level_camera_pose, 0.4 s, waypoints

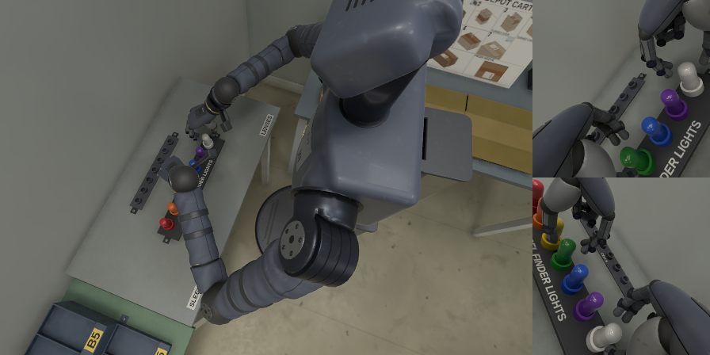R -212 831 457, 0 100 0, -98 0 -20, 37, tips 15 21 124, 24 73 125, 7 73 125, -10 40 66, -21 39 59. L -267 833 307, 1 100 0, 72 0 -70, 37, tips 15 -21 124, 24 -72 125, 6 -73 125, -10 -40 66, -21 -39 60. Base. Camera 1777, 0 94 34, 100 0 0
R447708364500600500402500480037t500500500i500500500m500500500r500500500l500500500 L433708327501600500572500430037t500500500i500500500m500500500r500500500l500500500 B500500500

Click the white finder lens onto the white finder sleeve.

R447705365500600500402500480037l500500499 L433706326501600500572500431037i500501500
